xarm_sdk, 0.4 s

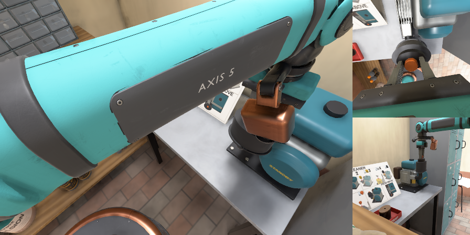R 634 -216 1031, -1 0 -100, -5 -100 0, 41. Camera 336 -225 1363, 44 40 -80, 59 -81 -8
arm.set_servo_cartesian([634.1, -216.2, 1031.1, -179.8, 0.5, -2.9])
arm.set_gripper_position(317)

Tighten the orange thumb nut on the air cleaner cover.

arm.set_servo_cartesian([633.5, -215.4, 1031.0, -179.9, -0.1, 18.5])
